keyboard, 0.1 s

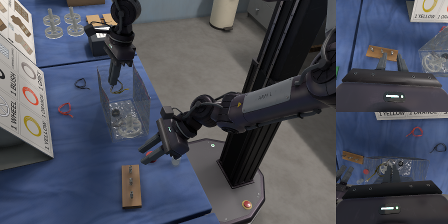R -117 572 698, -19 96 -20, -45 10 89, 3. L -9 658 497, -71 68 -17, -23 0 97, 28. Base. Camera 748, 6 70 71, 100 -8 0

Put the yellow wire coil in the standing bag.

R> f24 x3
